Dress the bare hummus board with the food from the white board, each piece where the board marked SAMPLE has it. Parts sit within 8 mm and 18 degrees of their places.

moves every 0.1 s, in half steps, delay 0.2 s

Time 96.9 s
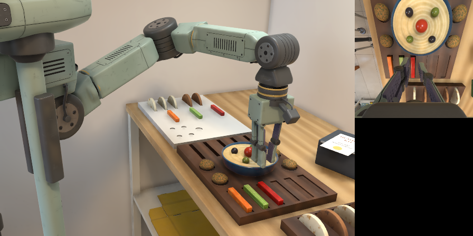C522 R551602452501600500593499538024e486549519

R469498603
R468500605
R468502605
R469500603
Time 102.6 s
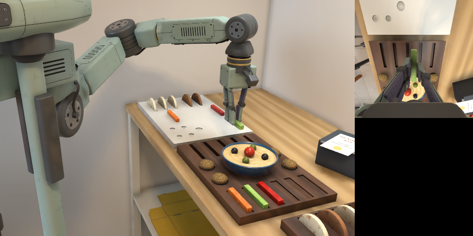C522 R544601495500600500593500537013e466553534

R539500399
R539500399
R540498398
R540502398
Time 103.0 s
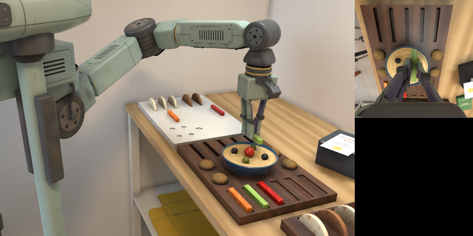C522 R552601472500600500593500537013e482551523

R540510398
R537520405
R528544428
R520564453
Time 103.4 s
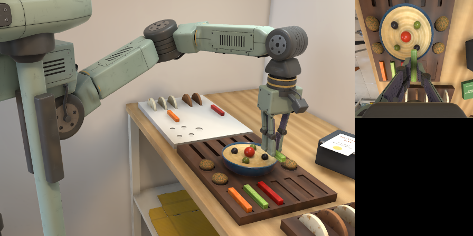C522 R561602450500600500593500537013e496551509

R510560480
R503540495
R498518499
hold
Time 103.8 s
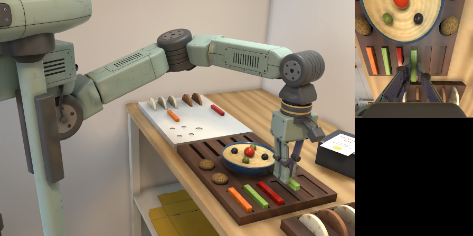C522 R565613442500600500593500537013e501557505

hold
hold
R502510501
R501518503500498500500
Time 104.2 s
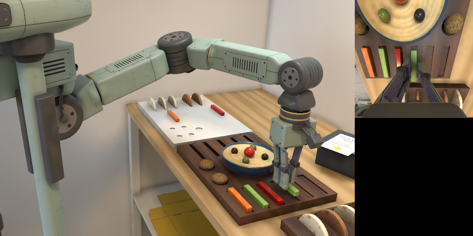C522 R564615442500600500593500537013e501557506

R499518502
R500512500
R500508500
R500504500500500500508
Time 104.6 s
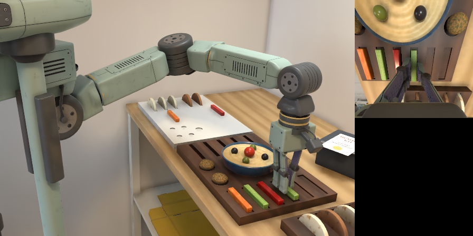C522 R565618442500600500593500538013e501558506

hold
hold
hold
hold
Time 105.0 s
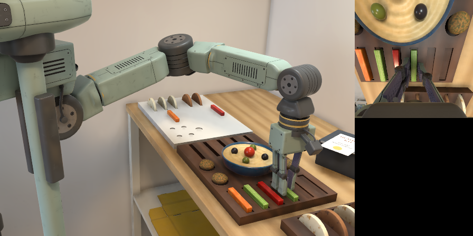C522 R565619442500600500593500538021e501559506

hold
R500484500
R499464502
R498438511
R495426527
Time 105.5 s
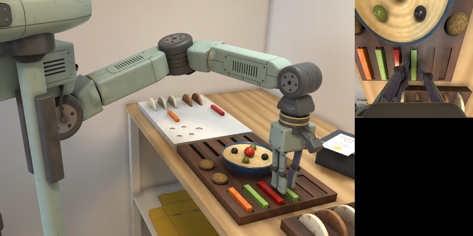C522 R564615442500600500593500538021e500557506

R488440561
R482470590500500500503
R478486604
R476492607
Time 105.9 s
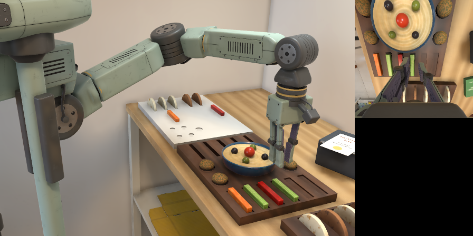C522 R562603454501600500593499538021e493552512

R476496607
R478500608
R478500608
R476500607
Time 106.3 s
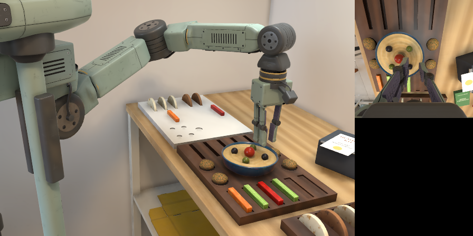C522 R557602477501600500593499538024e481553525

R476500607
R478500608
R479500607
R478500608502500501500
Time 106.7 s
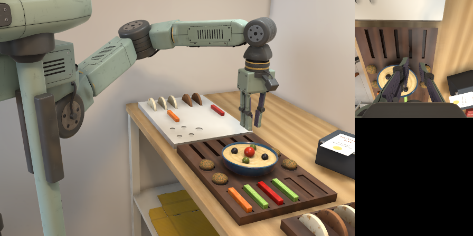C522 R552602500501600499593500538024e468554533

R477500606
R476500607
R478502608
R478502608
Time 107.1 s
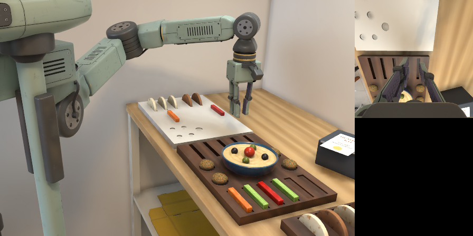C522 R547602523500600500593500538024e459556538

R477502606
R477506606
R478514604
R479522602
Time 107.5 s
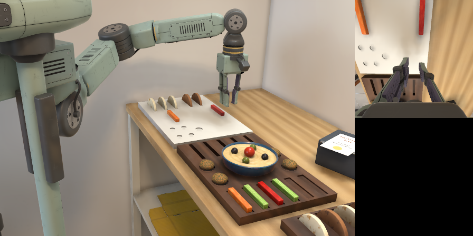C522 R542602544500600500593500538024e454558540

R482532594
R484538579
R491536549
R495530523
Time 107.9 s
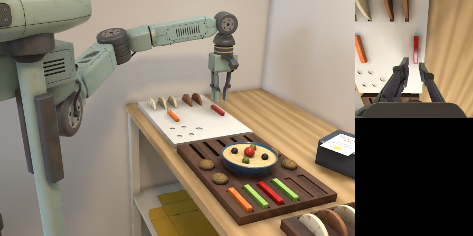C522 R538608565500600499593500538024e452561542

R499516506
hold
hold
hold
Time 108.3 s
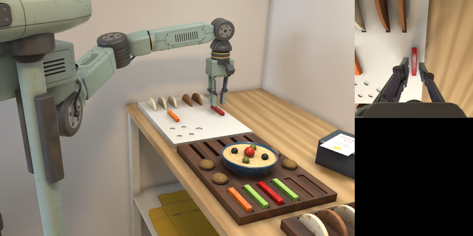C522 R537613570500600500593500538024e452565543

R502512501500502500500
R501524503
R500528500
R500524500
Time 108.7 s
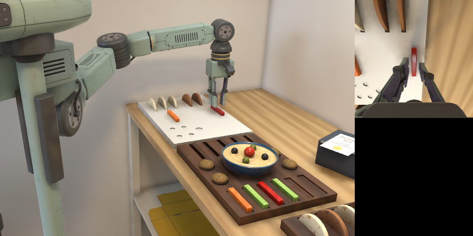C522 R537615570500600500593500537024e452566543

R500514500
R500506500
hold
hold
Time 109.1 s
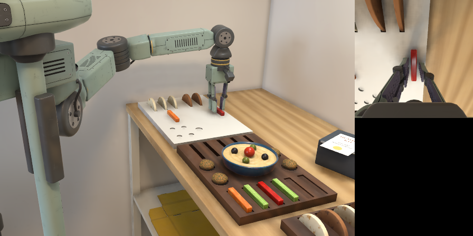C522 R537618570500600500593500537024e451567543

R500500500500500500487
hold
hold
hold
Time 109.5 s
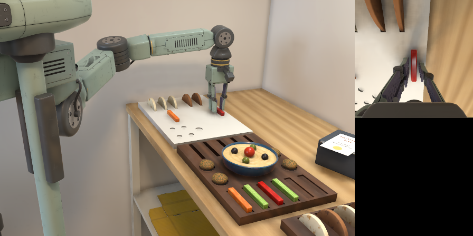C522 R537619570500600500593500537017e451567543

hold
hold
R500484500
R501468494
R509452470
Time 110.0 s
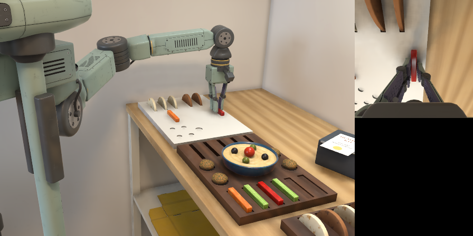C522 R537617570500600500593500537013e451567543

R518446445
R523452420
R527466406
R529482400
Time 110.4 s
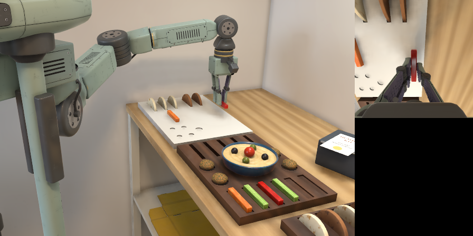C522 R540607559500600500593500537013e453561542

R531490397
R531496397
R529498400
R530500399
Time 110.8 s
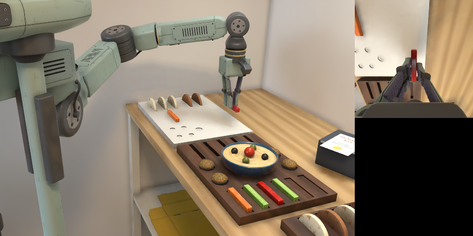C522 R547604538500600501593500537013e458558539

R530500399
R530500399
R531500397
R529500400
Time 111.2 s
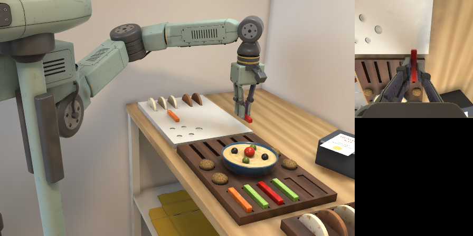C522 R553604515500600501593500537013e466557535

R529500400
R531500401
R531500397
R531500397
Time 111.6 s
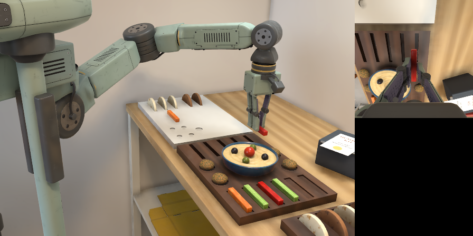C522 R560604493500600500593500537013e477555528

R529500400
R531502397
R532506400
R531512397
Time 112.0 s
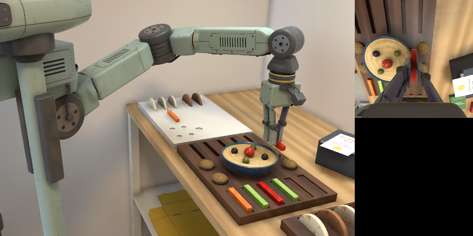C522 R566604471500600500593500537013e490555518

R528518402
R524528416
R520536430
R513536461
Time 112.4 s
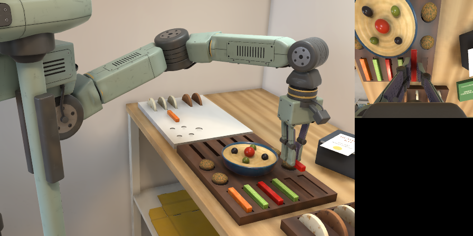C522 R572608450500600500593500537013e501556505

R505528489
R500516500
hold
hold
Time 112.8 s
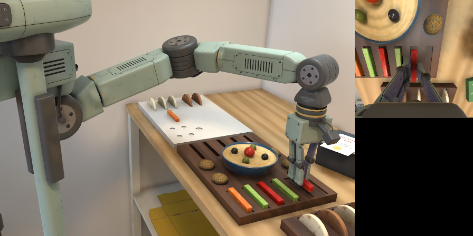C522 R574614445500600500593500537013e504559502

hold
R499508502500498500500
R499518502
R501520503
R502514501
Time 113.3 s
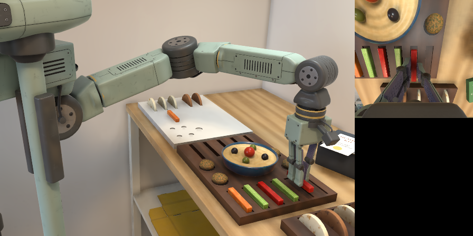C522 R574616445500600500593500538013e504560502

R500508500
R498504499500500500508
hold
hold
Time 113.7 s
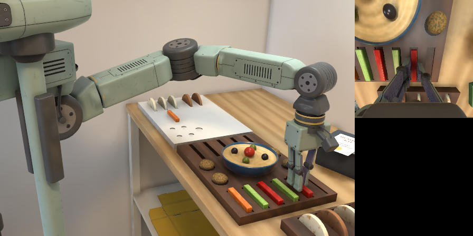C522 R574618445500600500593500538013e504561502

hold
hold
hold
R500482500
R498462503
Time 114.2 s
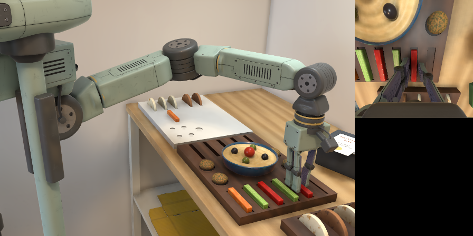C522 R574619445500600500593500538021e504561502

R489442517
R476432535500500500503
R459444559
R446466580
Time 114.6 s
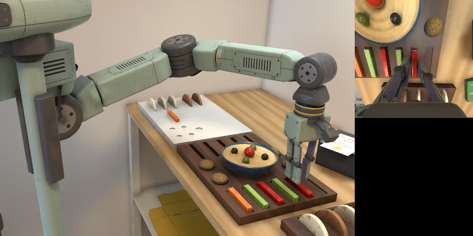C522 R572609448500600500593500538021e500555505

R438484589
R437490590
R436496592
R436500592e422510565
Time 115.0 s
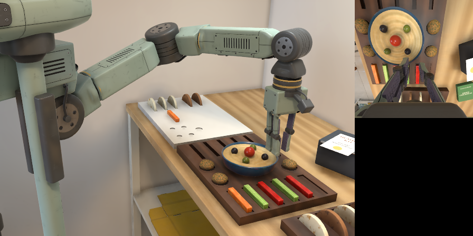C522 R560602465501600500593499538024e486552520

R436500592
R436500592
R435502594
R437502590
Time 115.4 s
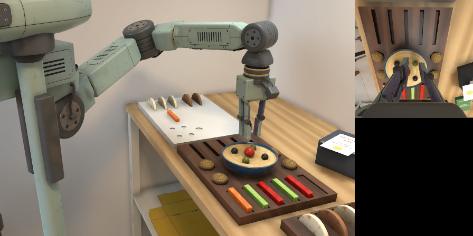C522 R546602485501600500593499538024e468554534

R436500592
R435500594
R436500592
R436502592
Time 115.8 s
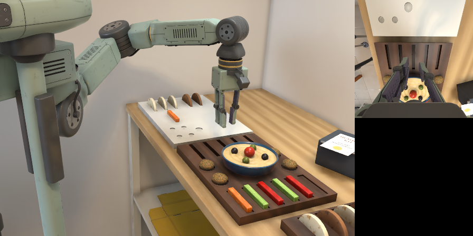C522 R533602505501600500593499538024e448557541

R436500592
R436500592e417500505
R437502590e418484496
R435504594e423492495
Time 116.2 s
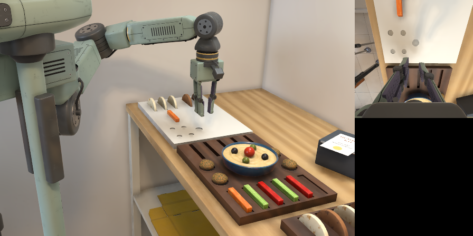C522 R520602522500600500593500538024e434559544

R437508590e434510497
R440514590
R449530574
R462542554
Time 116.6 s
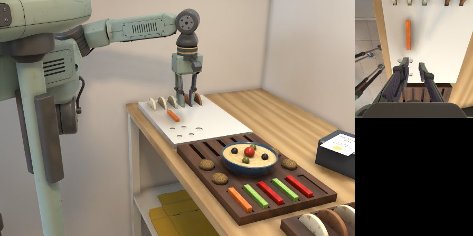C522 R505603544500600500593500537024e415560544

R480544528
R494534510
R500518500
hold
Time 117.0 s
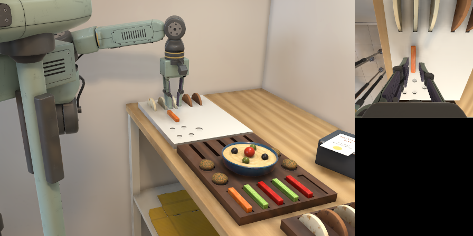C522 R498611554500600500593500538024e409565544

hold
R500512500
R498524499
R498526499
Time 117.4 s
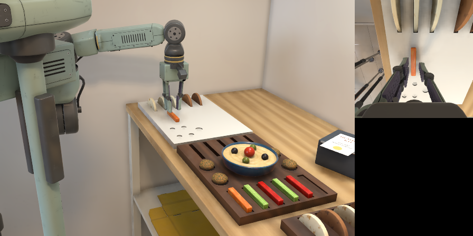C522 R498613554500600500593500538024e409565544

R498520499
R500514500
R500508500
hold
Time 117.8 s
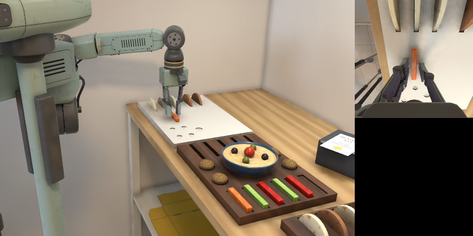C522 R498618554500600500593500538024e409567544

hold
R500500500500500500487
hold
hold
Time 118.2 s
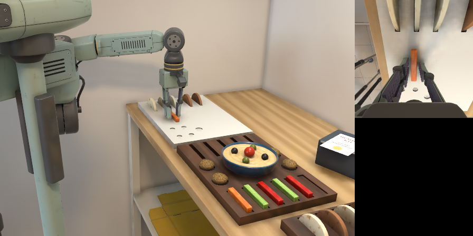C522 R498619554500600500593500538024e409568544

hold
hold
hold
R500482500
R502464497
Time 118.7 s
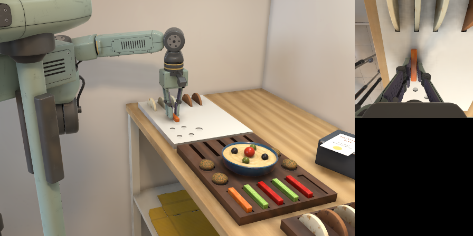C522 R498619554500600500593500538014e409568544

R519448477
R538442453
R557448431
R563466424
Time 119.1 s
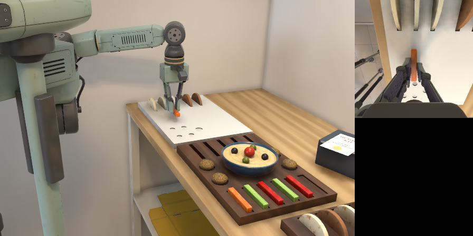C522 R500610551500600500593500538014e413562544

R568480417
R569490416
R569496416
R569498416
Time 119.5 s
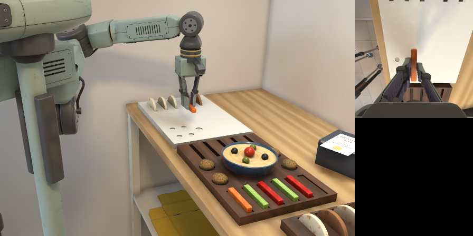C522 R514603534500600500593500538014e428557544

R569500416
R570500414
R569500416
R570500414
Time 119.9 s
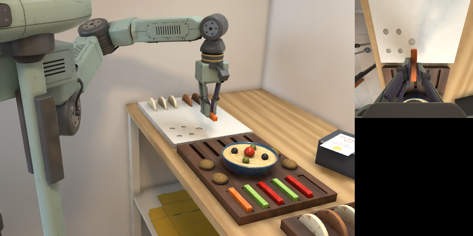C522 R529603515499600500593500538014e446554541

R569500416
R570500414
R570500414
R569500416
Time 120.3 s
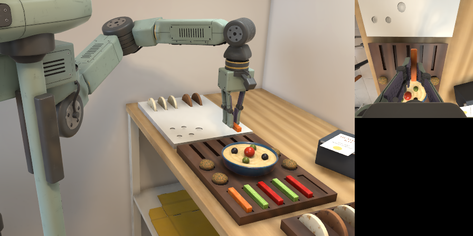C522 R544603497499600500593500538014e466552534

R570500414
R569500416
R570502414
R570508417
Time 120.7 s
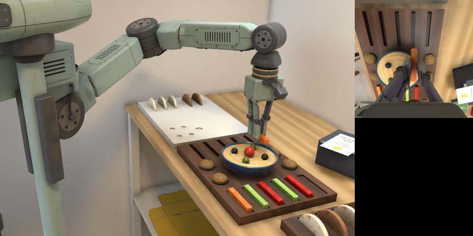C522 R559603479499600500593501538014e484552522

R570516417
R567524419
R560534426
R548542441
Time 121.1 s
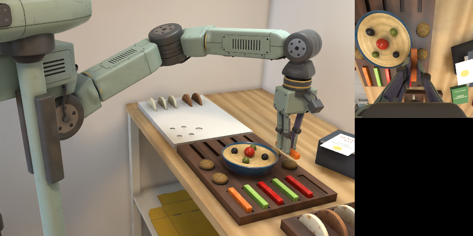C522 R572605463499600500593501538014e496553509

R532540463
R517532484
R506518499
R500506500
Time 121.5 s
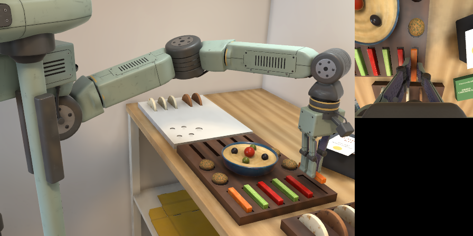C522 R583613449499600500593500538014e507559496

hold
hold
R500508500
R500516500500502500500
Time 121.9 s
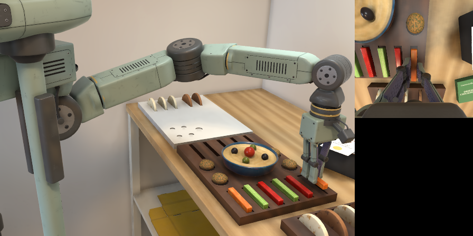C522 R583615449500600500593500538014e507560496

R502518501
R502514501
R500510500
R498504499500500500507
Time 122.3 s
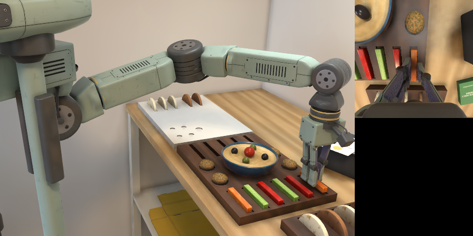C522 R584618449500600500593500537014e507561497

R499502502
hold
R500500500
hold
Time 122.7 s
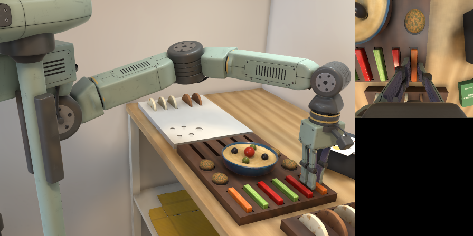C522 R583619449500600500593500537021e507562497

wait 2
R500484500
R499464502
R492440509
R482428522
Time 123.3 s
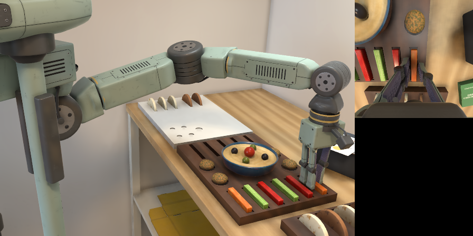C522 R583616449500600500593500537021e507560497

R463442548
R444470571
R433488586
R430492586
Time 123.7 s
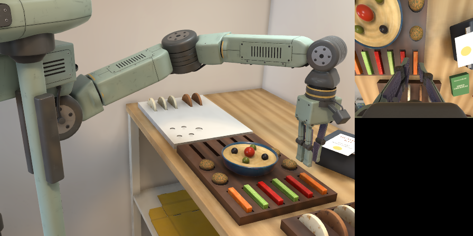C522 R578604456500600500593500537021e499553506

R430496586
R430500586
R430502586
R430502586
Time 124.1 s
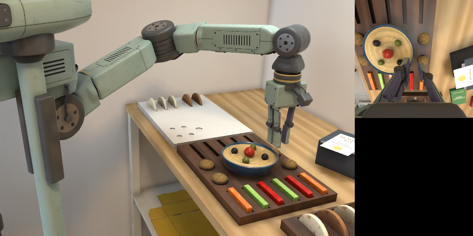C522 R565602472501600500593499537021e487552519

R431500584
R433500586
R434500584
R431502584
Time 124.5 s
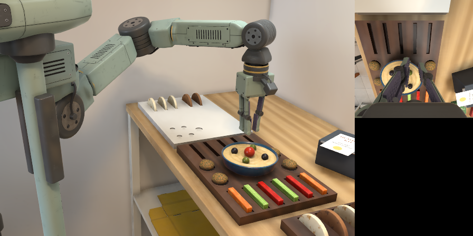C522 R548602493501600500593499537021e464552534

R430500586
R430500586
R432500583
R431502584
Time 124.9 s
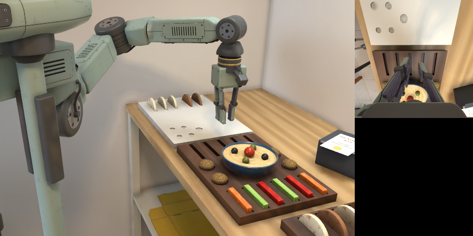C522 R533602512500600500593500537021e445554541

R433500586
R432500587
R430500586
R431500584
